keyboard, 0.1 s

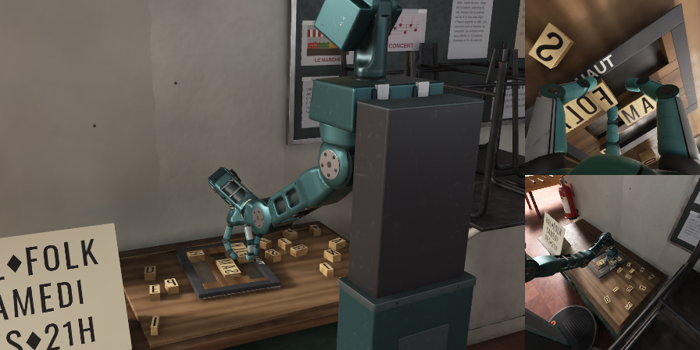R -44 708 1581, 10 97 -22, -67 -9 -74, 51, tips 0 -36 153, 27 15 151, -30 17 152. Base. Camera 765, 0 28 96, 100 -1 0

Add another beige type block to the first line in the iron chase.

> f2 w1 x15
